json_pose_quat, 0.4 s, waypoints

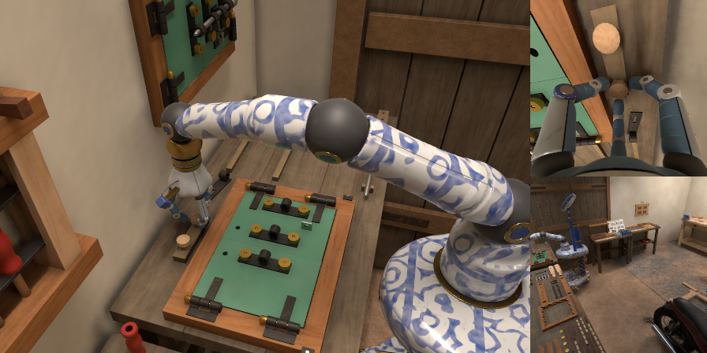R 651 5 846, 0 0 -100, 76 -65 0, 36, tips 0 -26 147, 23 13 147, -23 13 147. Base. Camera 273 645 1557, 24 -73 -64, -95 -30 -1
{"arm": {"position": [0.651, 0.005, 0.846], "rotation": [0.001, 0.907, 0.420, -0.003], "gripper": 0.036, "thumb": [0.000, -0.026, 0.147], "index": [0.023, 0.013, 0.147], "middle": [-0.023, 0.013, 0.147]}, "base": [0.000, 0.000, 0.000]}

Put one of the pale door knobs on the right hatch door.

{"arm": {"position": [0.651, 0.005, 0.844], "gripper": 0.032, "thumb": [0.000, -0.023, 0.147], "index": [0.020, 0.011, 0.147], "middle": [-0.020, 0.011, 0.147]}}
